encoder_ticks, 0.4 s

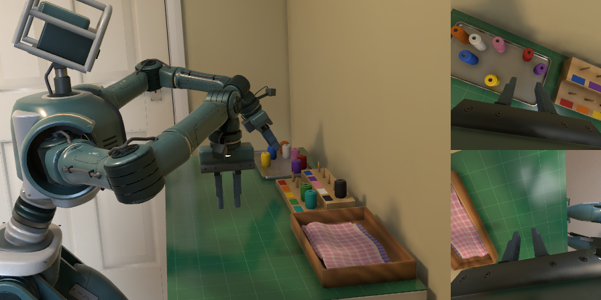R joints 101 63 -85 119 -78 101 -32, 380 -260 133, 0 0 -100, -100 1 0, 24. L joints 112 56 -115 96 78 -63 -128, 580 331 97, 49 7 -87, 15 -99 0, 39. Torso joints 252. Base. Camera 262 -1543 582, 9 96 -25, 99 -11 -6
3199,2768,1087,3401,1163,3196,1681,24,3328,2690,739,3143,2938,1337,594,39,252,0,0,2048

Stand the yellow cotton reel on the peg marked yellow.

3199,2768,1086,3401,1163,3196,1681,24,3319,2770,741,3109,2948,1351,496,39,252,0,0,2048
